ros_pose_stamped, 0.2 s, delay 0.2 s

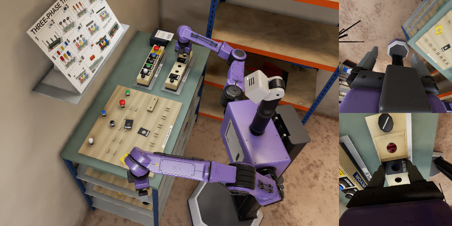R 206 -731 82, 0 0 -100, -87 50 0, 59. L 564 161 320, 0 0 -100, 0 -100 0, 94. Base. Camera 569 610 1397, -13 -58 -81, -98 18 3
right_pose: {position: {x: 0.2064, y: -0.7308, z: 0.0823}, orientation: {x: 0.500, y: -0.866, z: 0.001, w: 0.002}}
right_gripper: {position: 0.0594}
left_pose: {position: {x: 0.5642, y: 0.1608, z: 0.3198}, orientation: {x: -1.000, y: 0.000, z: 0.000, w: 0.000}}
left_gripper: {position: 0.0940}
base: {forward: 0.0000, left: 0.0000, turn_left: 0.000}

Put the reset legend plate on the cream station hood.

right_pose: {position: {x: 0.2068, y: -0.7307, z: 0.0829}, orientation: {x: 0.500, y: -0.866, z: 0.001, w: 0.002}}
right_gripper: {position: 0.0724}
left_pose: {position: {x: 0.5643, y: 0.1609, z: 0.3198}, orientation: {x: -1.000, y: 0.000, z: 0.000, w: 0.000}}
